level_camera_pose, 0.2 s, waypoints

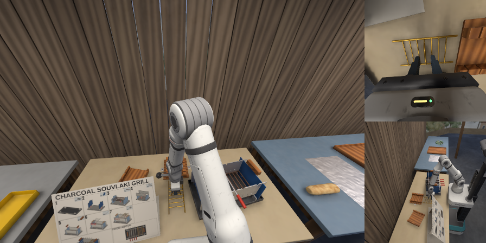R -39 737 394, 0 100 -1, -10 1 100, 28. Base. Camera 799, 0 54 84, 100 0 0
R490684348500600499490501600028 B500500500

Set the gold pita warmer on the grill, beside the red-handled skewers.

R490690348500600499490501600028
